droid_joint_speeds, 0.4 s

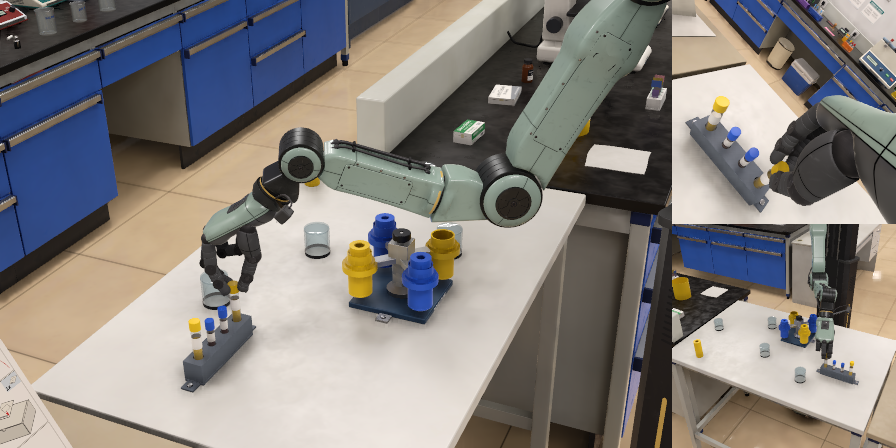R joints -52 22 89 -7 -74 12, 480 503 945, 0 0 -100, 77 64 0, 9, tips 19 43 149, 31 70 150, 8 72 150, -13 49 75. Torso joints 741. Base. Camera -667 1249 1755, 68 -58 -46, -66 -75 -3

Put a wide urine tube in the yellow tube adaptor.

[0.02, 0.07, 0.33, 0.02, -0.40, -0.06, 1.00, 0.000, 0.000, 0.000, 0.000, 0.000, 0.000, 0.000, 0.000, 0.000, 0.000, 0.003, -0.008, 0.000, 0.000, 0.000, 0.000]
